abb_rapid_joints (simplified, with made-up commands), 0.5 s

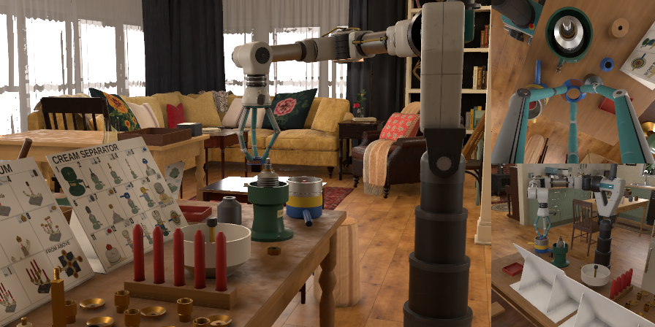R joints 88 52 -93 98 -92 86 -128, 511 -212 202, -1 0 -100, 99 -11 -1, 31, tips 0 -21 199, 20 12 199, -19 11 199. Torso joints 411. Base. Camera 63 1535 457, 26 -95 -15, -96 -26 -1
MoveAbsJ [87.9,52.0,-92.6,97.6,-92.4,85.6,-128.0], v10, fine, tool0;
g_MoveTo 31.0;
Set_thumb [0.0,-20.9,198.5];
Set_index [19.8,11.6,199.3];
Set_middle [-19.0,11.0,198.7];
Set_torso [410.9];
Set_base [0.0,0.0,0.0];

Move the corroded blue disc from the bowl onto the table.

MoveAbsJ [80.8,54.6,-93.7,82.5,-94.6,77.6,-145.1], v300, fine, tool0;
g_MoveTo 15.9;
Set_thumb [0.0,-12.6,196.4];
Set_index [8.4,4.9,195.7];
Set_middle [-9.7,5.2,195.8];
